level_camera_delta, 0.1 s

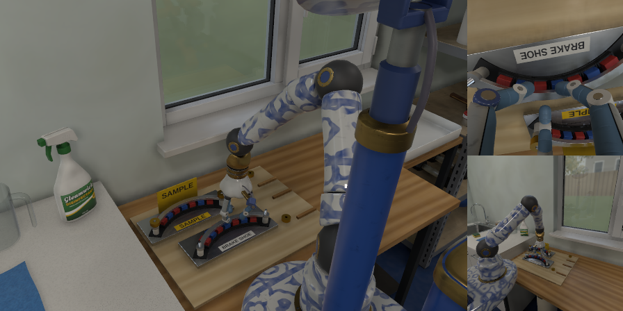R 10 825 934, -5 100 -1, -100 -5 7, 33, tips 0 -25 146, 21 12 147, -21 12 146. Base. Camera 905, 1 55 83, 100 -1 0

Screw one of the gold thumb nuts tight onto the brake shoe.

R515476504501492499501i502501500m499500500 B500500500
